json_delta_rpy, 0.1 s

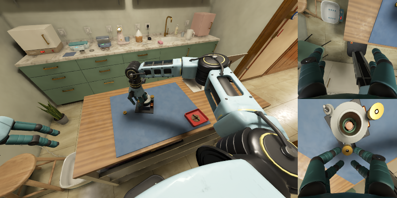R 513 -172 118, 0 -1 -100, -84 -55 0, 28, tips 19 -22 131, 19 22 131, -19 16 129, -19 -16 129. L 352 213 296, 0 0 -100, 0 -100 0, 112, tips 19 66 131, 19 -66 131, -19 -66 131, -19 66 131. Base. Head -28 47. Camera 124 -38 579, 60 -33 -73, -47 -88 0

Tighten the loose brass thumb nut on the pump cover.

{"right": {"position": {"x": -1.8, "y": -3.0, "z": 0.0}, "rotation": {"roll": 0.0, "pitch": 0.0, "yaw": 11.0}, "ring": {"ring_x": 0.0, "ring_y": -1.0, "ring_z": 0.2}}}
